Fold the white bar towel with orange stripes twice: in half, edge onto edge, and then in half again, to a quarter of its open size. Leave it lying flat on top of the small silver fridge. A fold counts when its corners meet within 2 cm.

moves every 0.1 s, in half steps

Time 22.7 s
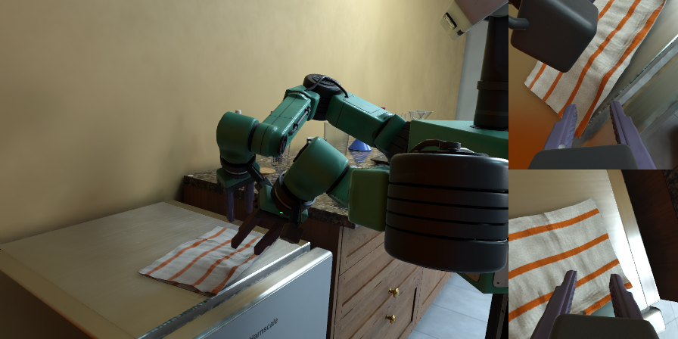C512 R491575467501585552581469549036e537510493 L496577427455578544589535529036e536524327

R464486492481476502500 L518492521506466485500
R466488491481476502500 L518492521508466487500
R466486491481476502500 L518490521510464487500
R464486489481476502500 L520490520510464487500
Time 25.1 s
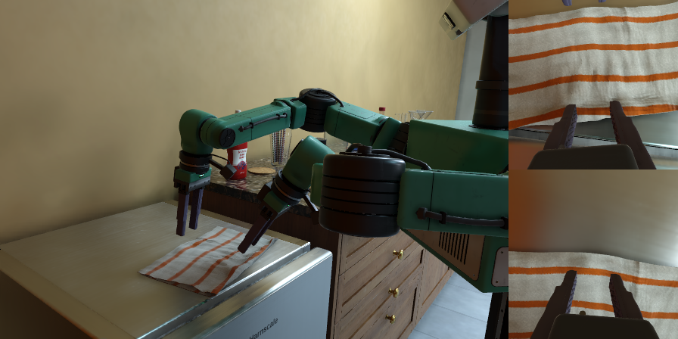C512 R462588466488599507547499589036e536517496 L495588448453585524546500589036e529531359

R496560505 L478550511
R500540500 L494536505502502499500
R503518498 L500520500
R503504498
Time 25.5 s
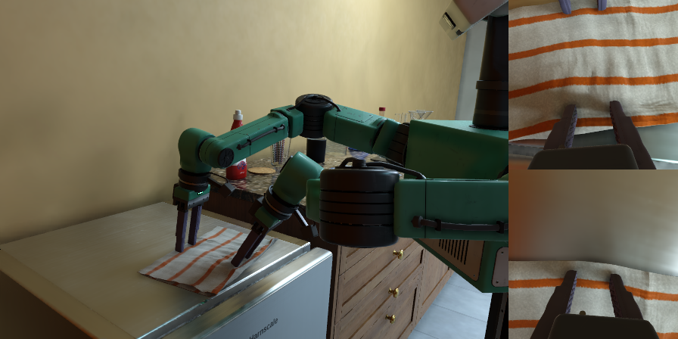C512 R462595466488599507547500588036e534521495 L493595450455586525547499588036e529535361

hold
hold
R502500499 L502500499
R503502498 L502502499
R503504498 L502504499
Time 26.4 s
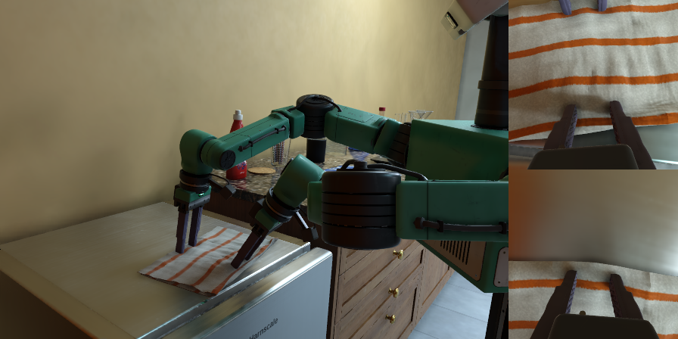C512 R462596466487599507547500589036e535521495 L493595450454585525547500588036e529536361

L500506500499500498500
hold
hold
R503508498499502498496 L500506500500500500496
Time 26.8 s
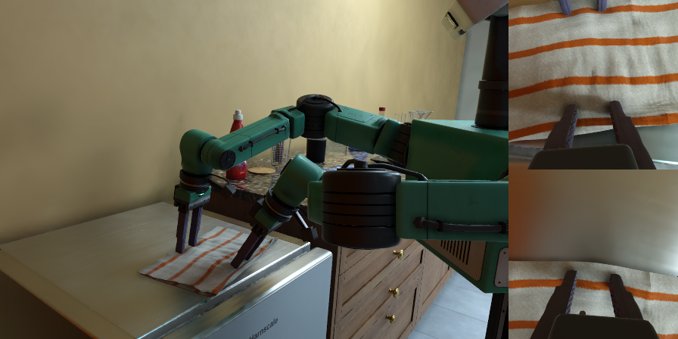C512 R462596466487599507547500588036e534521495 L493595450454585524547500588036e530536362

hold
R504508499499500498496
R503510500 L500506497500500497496
R502510499502500499496
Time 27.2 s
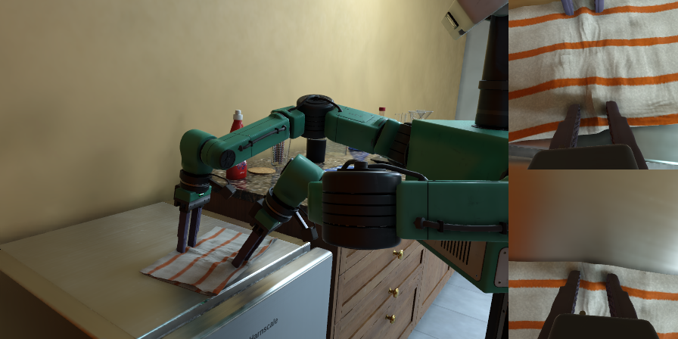C512 R462596466487599506547500588025e535521496 L493595450454585525547500588028e529536362

L502508499499500498496
R503510500500500500496
R503510500499500498500 L502508499499500498496
R503508500499500498496
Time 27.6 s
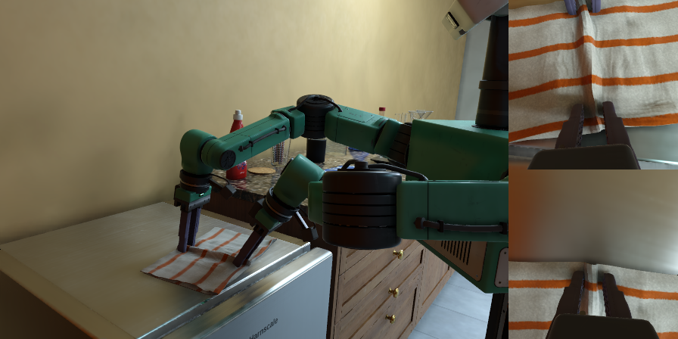C512 R462596466487599507547500588017e534521495 L493596450454585524547500588021e530536362

R503510500 L500508500499500498496
R503510500502500499496
L500506497499500498496
R502510499499500498496
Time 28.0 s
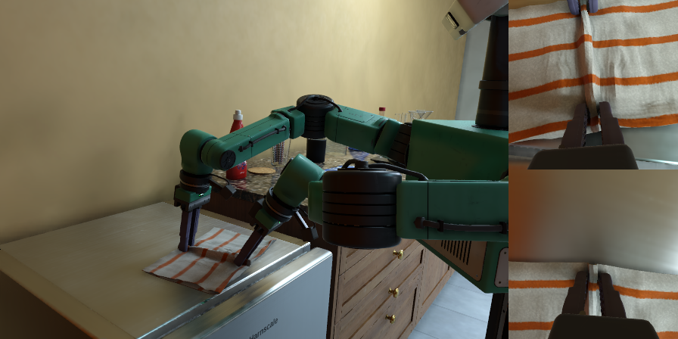C512 R462596466487599507547500588010e534521495 L493595450454585524547500588013e530536362

R503510500499500498500 L500506500502500499496
R503510500500500500497
L500508497499500498497
R502508499
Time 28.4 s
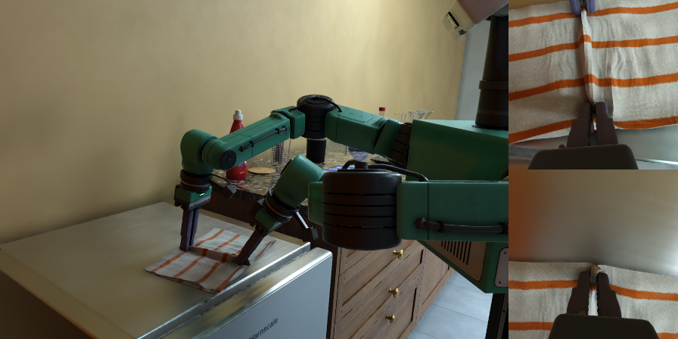C512 R462596466487599507547500588007e535521496 L493596450454585525547500588006e530536362

hold
hold
L500508497499498498497
hold
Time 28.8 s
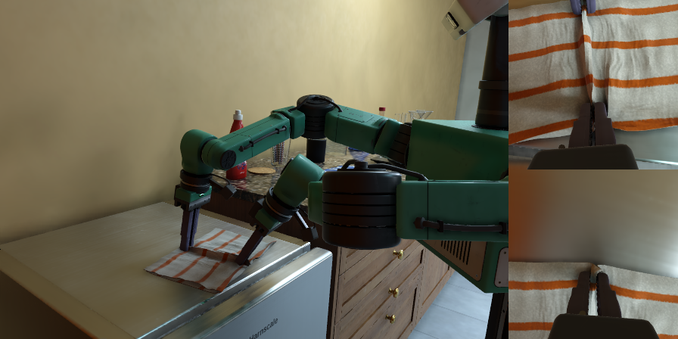C512 R462596466487599507547500588007e535521496 L493596450454585524547500588003e529536362

hold
R494492492496502501500 L493486490497502500500
R487474482490504503500 L482462479493504500500
R473454468483504508497 L468438464488504504506
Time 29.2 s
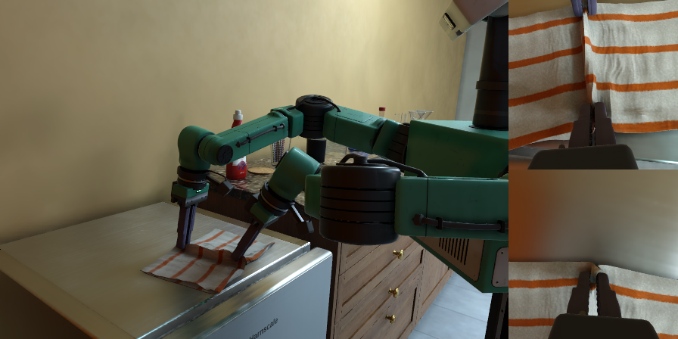C512 R460593464486599502548505587007e535521495 L490591447454586522548503588003e529534361

R466442458478506511500 L461424452483506508500
R457440447475508514500 L451424442479506508500
R451446442472508516500 L443432435477508510500
R444454439470508517500 L437442430476508511500e506458478
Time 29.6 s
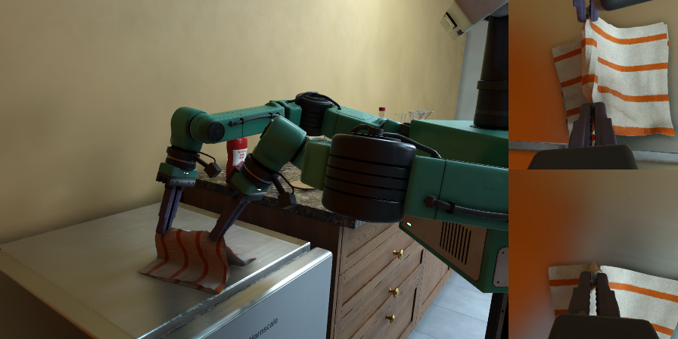C512 R450582453475596485551526582006e533520493 L479576435450586512552519583003e530525356

R442460436469510519500 L433448428477508512500
R441460435470510520506e482498476 L432450426476510515500
R442460433470510520500 L433450425476510515500
R442460433470510523500 L435450424478510517500
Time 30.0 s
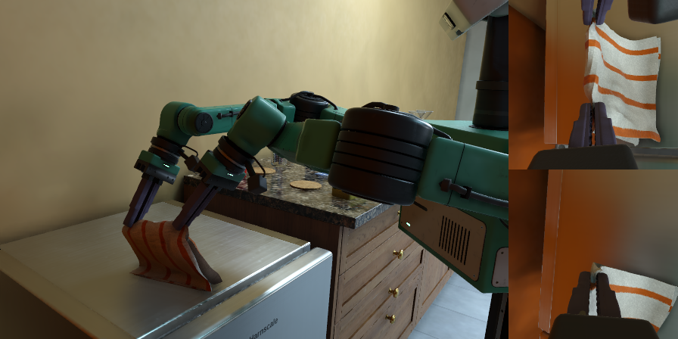C512 R437574439461586467552550570007e529519488 L464566419442581501555538574003e531519351

R442462433471510525500 L432452423479510518500
R441462435471510525500 L432452423480510520500
R441464435471512525500 L433452425480512520500
R443464435474512525500 L436452428480512520500e509486473
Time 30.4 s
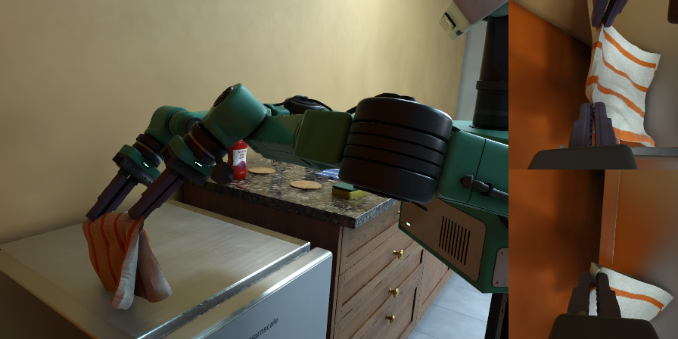C512 R424566426445570454546571553007e526522484 L449556404431572495555556562003e532516345

R449464439475510524500 L442456433483510520500
R459472453482508519500 L455464447488508517500
R472480466486506515500e488502474 L468474461491506512500
R487490482e495498484 L484486479
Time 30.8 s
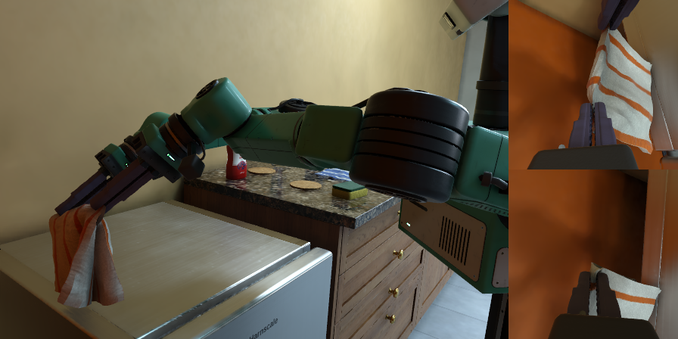C512 R415561416435557449539582541007e523523478 L440549394424565494552566554003e534514341

R496494495498502504500e500502493
hold
L504498499
hold
